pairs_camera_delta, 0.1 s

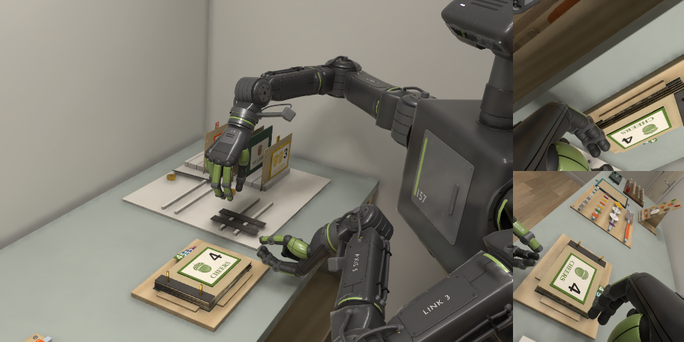R -54 43 1171, -2 91 41, -54 34 -77, 31, tips 15 20 124, 24 65 125, 7 67 125, -10 40 66, -21 39 60. L 18 152 1069, -91 -23 35, 2 -86 -52, 14, tips 15 -33 124, 23 -61 125, 7 -62 126, -10 -40 66, -22 -39 60. Base. Camera 1528, 7 -90 -42

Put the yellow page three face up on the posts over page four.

R: position x=+20 y=-32 z=+46 rotation rx=-0.1 ry=+7.1 rz=+3.0 grip=-12 thumb thumb_x=+0 thumb_y=+9 thumb_z=+0 index index_x=+0 index_y=-3 index_z=+0 middle middle_x=+0 middle_y=-2 middle_z=+0 ring ring_x=+0 ring_y=+0 ring_z=-1 little little_x=+0 little_y=+0 little_z=+0 | L: position x=+0 y=+0 z=+0 grip=-1 thumb thumb_x=+0 thumb_y=+0 thumb_z=+0 index index_x=+0 index_y=+0 index_z=+0 middle middle_x=+0 middle_y=+0 middle_z=+0 ring ring_x=+0 ring_y=+0 ring_z=+0 little little_x=+0 little_y=+0 little_z=+0 | base forward=+0 left=+0 turn_left=+0.0
